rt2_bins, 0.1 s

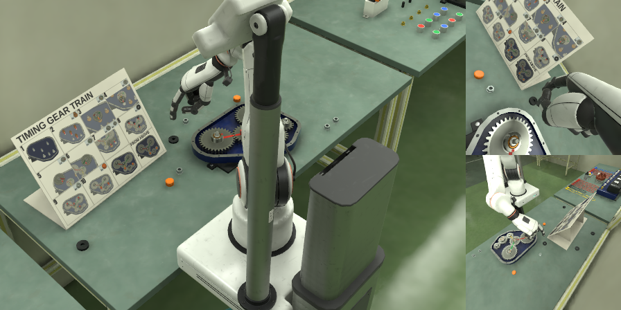R 530 -258 122, -4 -8 -100, 84 53 -8, 0, tips 46 111 134, 41 156 172, 8 57 91, -14 54 83, -31 53 77. Base. Camera -576 793 1322, 50 -54 -67, -73 -68 0

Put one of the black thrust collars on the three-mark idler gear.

0 150 127 130 126 129 138 255 128 128 128 128 128 128 128 128 128 128 128 128 128 128 128 128 128 128
